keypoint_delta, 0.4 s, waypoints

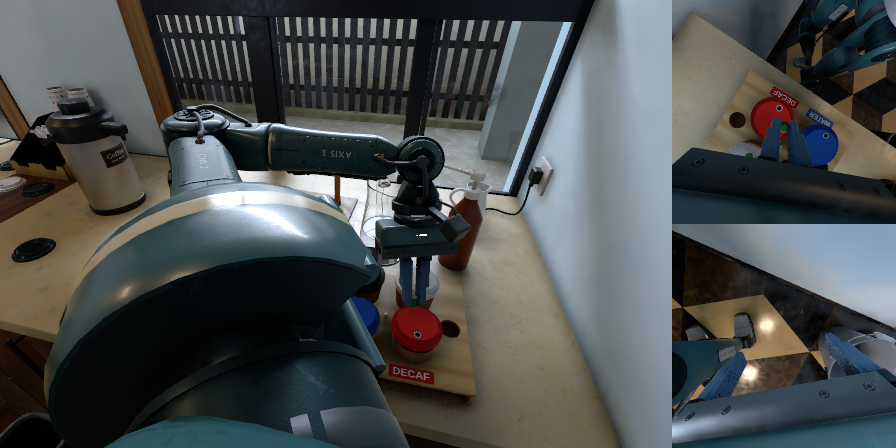R 181 931 -404, 1 100 -1, 36 -1 -93, 110. L 121 383 331, 4 94 -34, -99 0 -12, 11. Base. Head 70 36. Camera 1419, 0 59 80, 100 0 0

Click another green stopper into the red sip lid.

R500500500 L500503499505500500496500499 B500500500
